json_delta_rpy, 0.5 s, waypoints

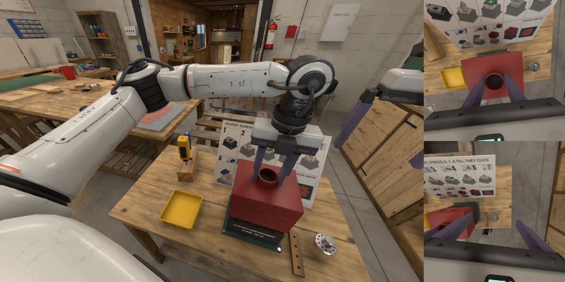R 542 -177 356, 0 0 -100, 0 -100 0, 128. L 438 24 257, 0 0 -100, 20 -98 0, 54. Base. Camera 147 41 575, 70 38 -61, 47 -88 0

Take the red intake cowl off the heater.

{"right": {"position": {"x": -4.7, "y": 8.9, "z": -5.4}, "rotation": {"roll": 0.0, "pitch": 0.0, "yaw": 0.8}, "grip": 0.69}, "left": {"position": {"x": -2.3, "y": 5.1, "z": 112.9}, "rotation": {"roll": -0.1, "pitch": -0.1, "yaw": 0.0}, "grip": 0.34}}
